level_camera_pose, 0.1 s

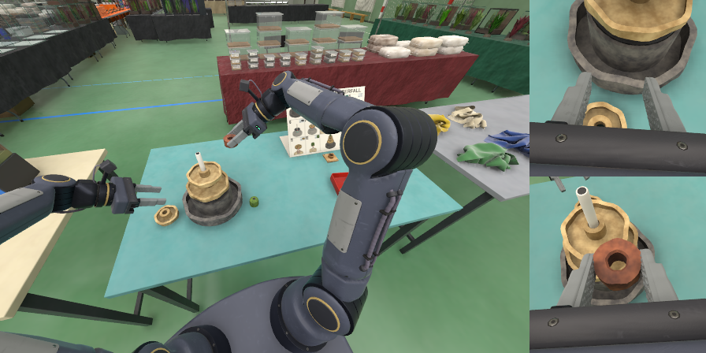R -106 335 477, -76 65 -11, -14 0 99, 41. L -347 467 350, 62 64 45, 59 0 -81, 49. Base. Head -21 47. Camera 606, 0 73 68, 100 0 0
R473584369424565489486500599041 L413617337562564545559500419049 B500500500 E500500

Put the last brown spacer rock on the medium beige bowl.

R463580363424564489486500599033 L407625336562564545559500419049
